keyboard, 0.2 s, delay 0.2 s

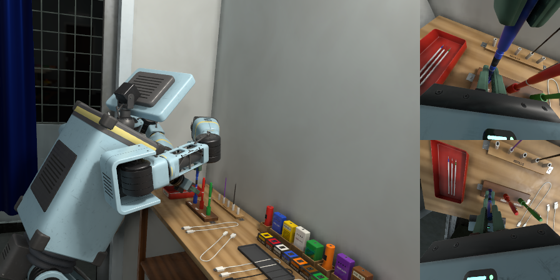R -14 486 1647, 0 100 1, 84 0 -54, 12. L -13 601 1649, 65 56 51, 61 1 -79, 9. Base. Camera 678, 2 21 98, 100 -9 0

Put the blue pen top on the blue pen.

R> f3 x12 L> x9
